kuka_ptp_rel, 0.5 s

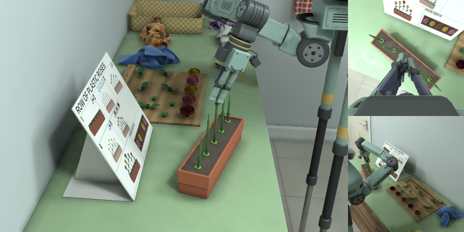R joints 3 110 -73 107 -87 97 -95, 556 395 224, 34 14 -93, 37 -93 -1, 5. Torso joints 610. Base. Camera 603 1711 806, 5 -89 -44, -100 -7 3

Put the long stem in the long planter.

PTP_REL {A1 0.19, A2 -0.98, A3 -1.33, A4 1.39, A5 -1.19, A6 -1.09, A7 0.91}
GRIP(0.0)
